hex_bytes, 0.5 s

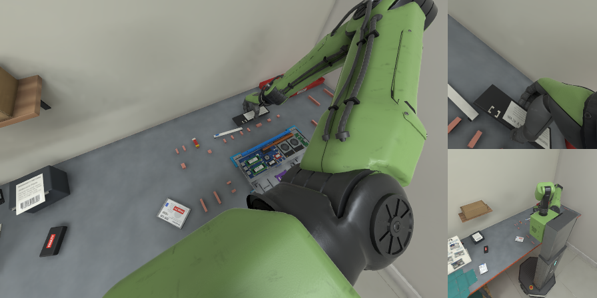R 133 554 534, 5 100 3, -49 -1 87, 50, tips 15 9 124, 24 75 126, 6 74 125, -10 43 56. Base. Camera 587, 0 86 51, 100 0 0

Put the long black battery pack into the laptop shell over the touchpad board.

8047C17D37E5802800A178008008008008008008008008008008008005198007FD
